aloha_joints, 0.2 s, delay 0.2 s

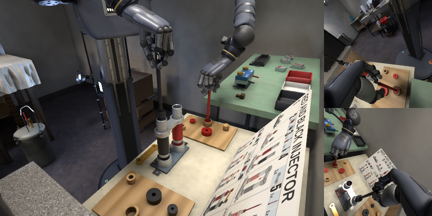R joints 103 39 -107 120 71 -47 40, 464 -36 351, 0 0 -100, 64 77 0, 2, tips 15 37 125, 24 53 126, 6 53 126, -10 41 61, -21 40 55. L joints 82 65 -116 108 119 -50 -88, 366 239 173, 0 0 -100, 34 94 0, 24, tips 15 -26 124, 23 -66 125, 6 -65 125, -10 -40 66, -22 -39 60. Torso joints 838. Base. Camera 883 -253 475, -78 41 -47, 49 87 -6
[1.427, 1.130, -2.017, 1.884, 2.071, -0.876, -1.535, 0.25, 0.015, -0.026, 0.124, 0.023, -0.066, 0.125, 0.006, -0.065, 0.125, -0.010, -0.040, 0.066, -0.022, -0.039, 0.060, 1.789, 0.687, -1.860, 2.102, 1.234, -0.820, 0.705, 0.02, 0.015, 0.037, 0.125, 0.024, 0.053, 0.126, 0.006, 0.053, 0.126, -0.010, 0.041, 0.061, -0.021, 0.040, 0.055, 0.838, 0.000, 0.000, 0.000]

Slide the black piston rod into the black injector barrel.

[1.415, 1.120, -2.028, 1.869, 2.077, -0.855, -1.548, 0.18, 0.015, -0.032, 0.123, 0.023, -0.064, 0.125, 0.006, -0.061, 0.124, -0.010, -0.040, 0.065, -0.021, -0.039, 0.059, 1.775, 0.683, -1.865, 2.097, 1.215, -0.814, 0.711, 0.01, 0.015, 0.042, 0.123, 0.023, 0.050, 0.125, 0.006, 0.051, 0.124, -0.010, 0.041, 0.061, -0.021, 0.040, 0.056, 0.838, 0.000, 0.000, 0.000]
